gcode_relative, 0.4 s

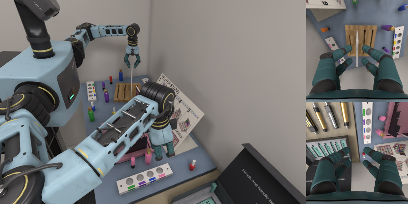R 453 -270 313, 15 3 -99, -20 98 0, 29, tips 19 -23 131, 19 23 131, -19 23 131, -19 -23 131. L 357 438 274, -3 0 -100, -100 1 3, 22, tips 19 19 131, 19 -19 131, -19 -19 131, -19 19 131. Base. Camera 364 -598 767, 12 78 -61, 99 -9 7

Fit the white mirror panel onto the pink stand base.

T1 G91 G1 X0.0 Y0.0 Z0.0 A0.0 B0.0 C0.0 S29.1
T2 G91 G1 X-0.1 Y-0.3 Z-10.6 A-0.2 B0.1 C-0.1 S22.0
